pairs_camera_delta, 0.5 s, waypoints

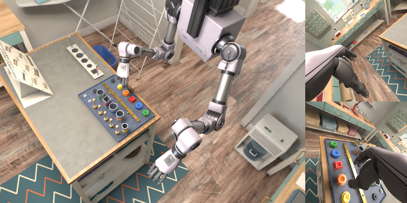R -172 -128 1479, -9 56 82, -7 82 -57, 51, tips 15 14 124, 23 80 125, 5 80 125, -11 40 66, -27 38 60. L 38 297 1020, -9 57 82, 81 -44 39, 96, tips 15 12 123, 26 -105 124, 5 -106 125, -16 -106 122, -40 -102 103. Base. Camera 1292, 9 -57 -82

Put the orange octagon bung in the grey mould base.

R: position x=-9 y=+61 z=+88 rotation rx=-0.5 ry=-0.8 rz=-0.7 grip=+1 thumb thumb_x=+0 thumb_y=+0 thumb_z=+0 index index_x=+0 index_y=+0 index_z=+0 middle middle_x=+0 middle_y=+0 middle_z=+0 ring ring_x=+0 ring_y=+0 ring_z=-1 little little_x=+0 little_y=-1 little_z=-1 | L: position x=+0 y=+0 z=+0 | base forward=+0 left=+0 turn_left=+0.0
